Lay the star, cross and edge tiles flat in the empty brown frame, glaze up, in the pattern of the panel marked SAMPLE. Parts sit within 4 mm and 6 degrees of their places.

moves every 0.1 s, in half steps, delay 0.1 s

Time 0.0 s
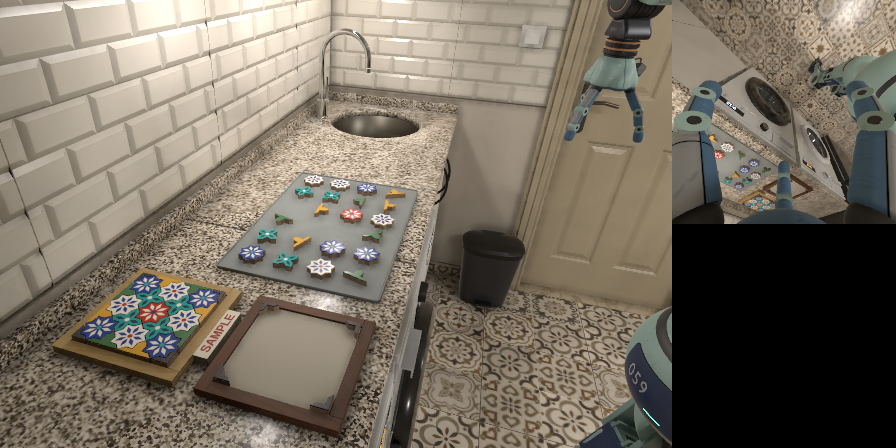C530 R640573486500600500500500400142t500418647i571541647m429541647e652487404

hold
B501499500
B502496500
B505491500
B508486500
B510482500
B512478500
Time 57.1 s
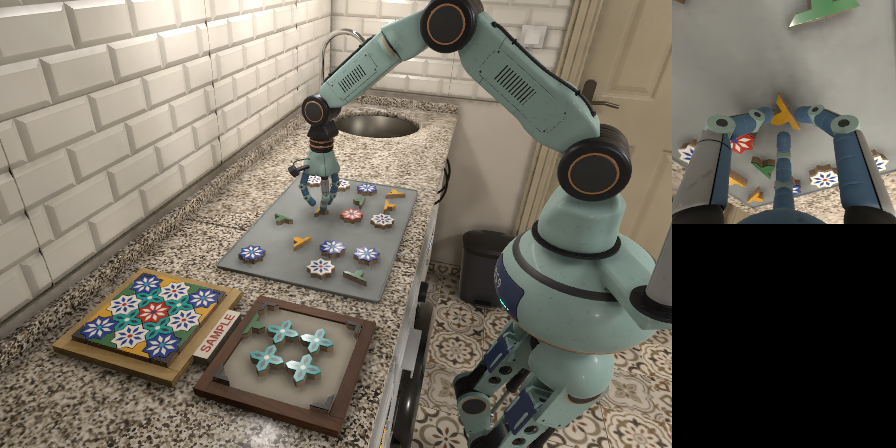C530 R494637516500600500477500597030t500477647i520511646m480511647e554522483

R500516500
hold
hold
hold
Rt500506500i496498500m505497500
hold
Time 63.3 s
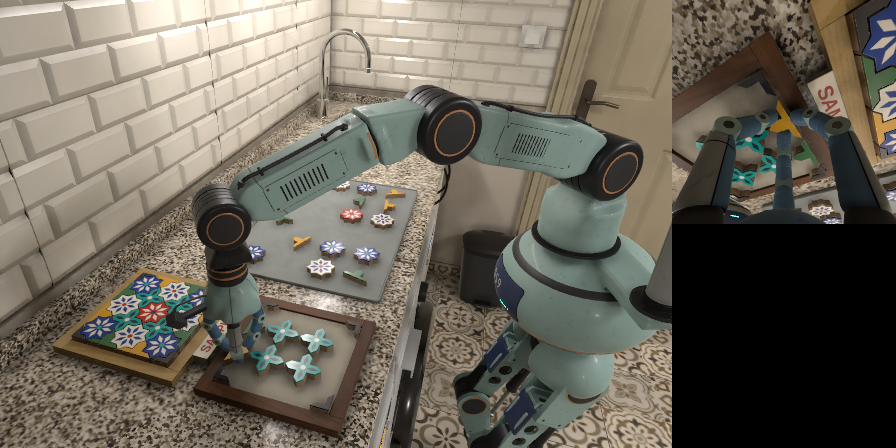C530 R462638389500600499477501597019t500482647i514508646m484509647e539551419

R497500502i504503500
R497500502t500497500i502502500
Ri501501501
hold
Ri501500500
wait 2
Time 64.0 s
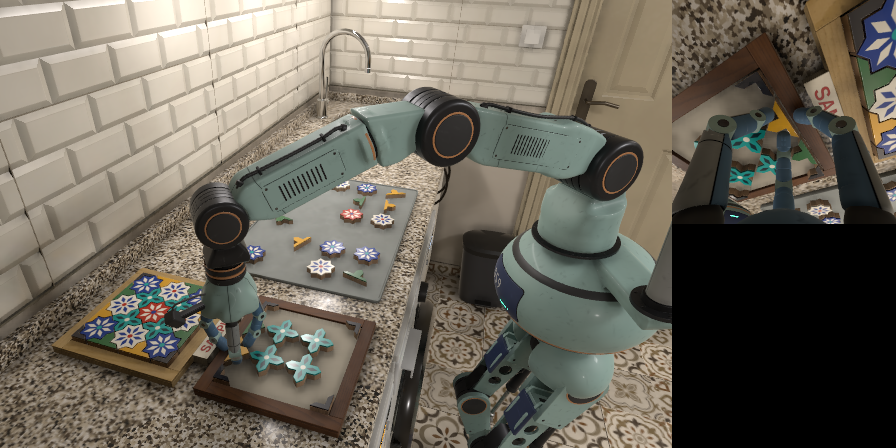C530 R461638389500600499477501597027t500478647i518511647m481511647e539552419

R500484500t500499500i502501500m499501500
R502470503
R510474522
R524488544
R537492571
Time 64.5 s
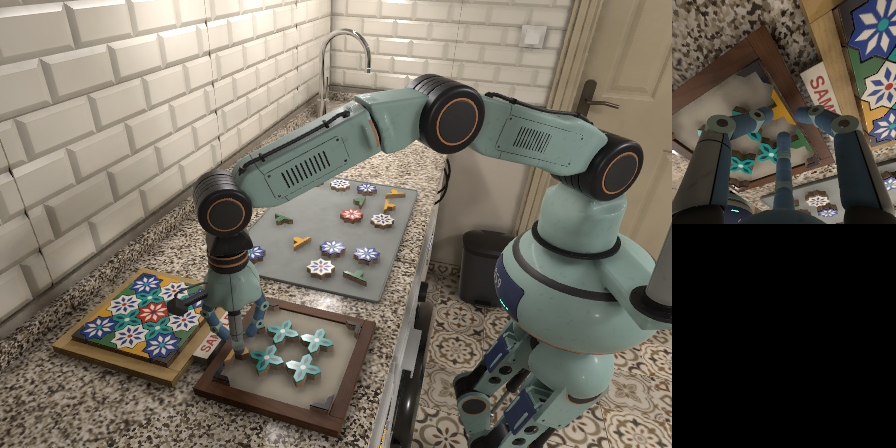C530 R463634392500600499477501597030t500477647i520512646m480511647e540547421

R547490588
R551492595502502499500
R553494599
R552496597
R552496597
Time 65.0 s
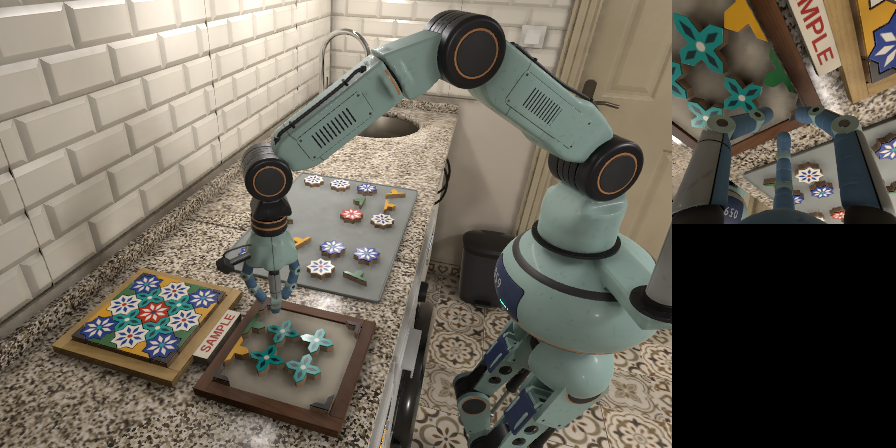C530 R476632417500600500478500598030t500477647i520512646m480511647e547526433

R552496597499502498500
R552496597
R551498595
R551498595502502499500
R552498597
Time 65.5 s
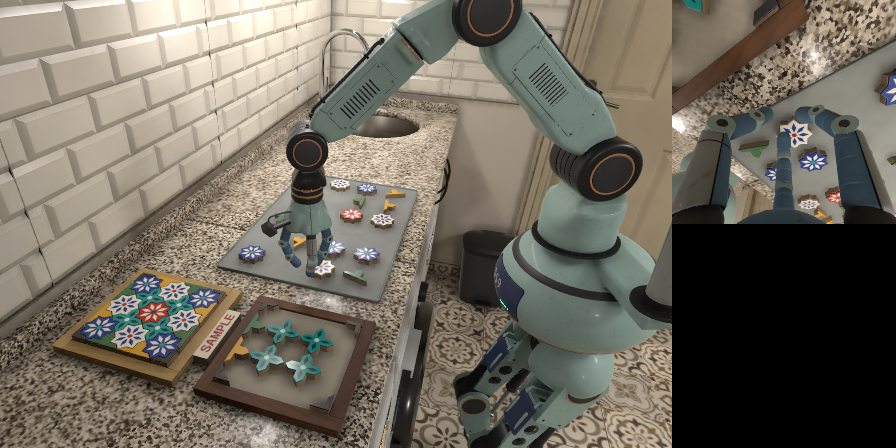C530 R491631442500600499479501598030t500477647i520512646m480511647e555513446

R552498597
R550500596
R550500596
R551500595502502499500
R552500597
